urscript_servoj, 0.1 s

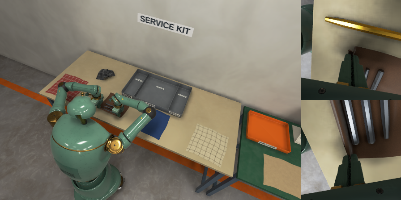R joints 128 27 -101 117 -100 97 -32, 436 -75 39, -7 -1 -100, 100 -3 -7, 3. L joints 107 36 -78 121 143 -126 39, 440 125 37, -6 1 -100, 100 -3 -6, 2. Torso joints 156. Base. Camera -242 -561 1287, 59 19 -78, 38 -92 7
servoj([2.2402, 0.4669, -1.7694, 2.0367, -1.7459, 1.6964, -0.5577]) # right
rq_move(248) # right
servoj([1.8619, 0.6345, -1.3590, 2.1167, 2.4892, -2.1931, 0.6741]) # left
rq_move(250) # left
set_torso([0.156])
set_base([0.000, 0.000, 0.0000])

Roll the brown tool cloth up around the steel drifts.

servoj([2.2376, 0.4548, -1.7736, 1.9445, -1.6859, 1.7419, -0.6652]) # right
rq_move(241) # right
servoj([1.8812, 0.6201, -1.3699, 2.0242, 2.5685, -2.2156, 0.6254]) # left
rq_move(255) # left
